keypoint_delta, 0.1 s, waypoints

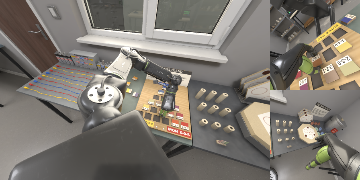R 445 118 -11, 0 100 0, 89 0 46, 96, tips 15 -12 123, 21 106 124, 4 106 125, -13 107 122, -28 104 102. L 182 565 306, 0 100 -1, 30 1 95, 46, tips 14 -16 124, 24 -77 125, 6 -77 125, -10 -42 56, -22 -42 51. Base. Head 63 49. Camera 596, 0 75 66, 100 0 0

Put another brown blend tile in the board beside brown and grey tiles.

R500500500499500500499500500t500500500 L499499500504499504501499496t500501500m500500500r500500501l500500500 B499500500 E499500
